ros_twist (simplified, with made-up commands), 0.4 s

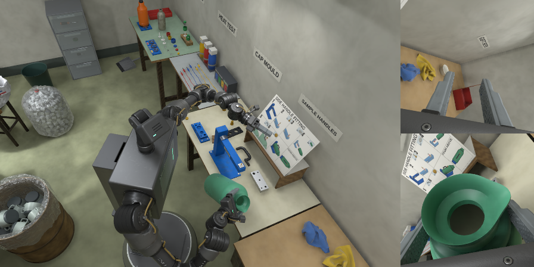R 472 10 334, 46 79 -41, 39 -59 -71, 101. L 575 315 508, 89 -43 -16, -12 -54 83, 36. Base. Camera 358 -603 1505, -10 65 -76, 98 18 3

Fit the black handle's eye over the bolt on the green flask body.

right_twist: {linear: {x: 0.000, y: 0.000, z: 0.000}, angular: {x: 0.00, y: 0.00, z: 0.00}}
right_gripper: {position: 0.092}
left_twist: {linear: {x: 0.042, y: 0.073, z: -0.074}, angular: {x: -0.37, y: 0.31, z: 0.52}}
left_gripper: {position: 0.036}
cmd_vel: {linear: {x: 0.000, y: 0.000}, angular: {z: 0.000}}
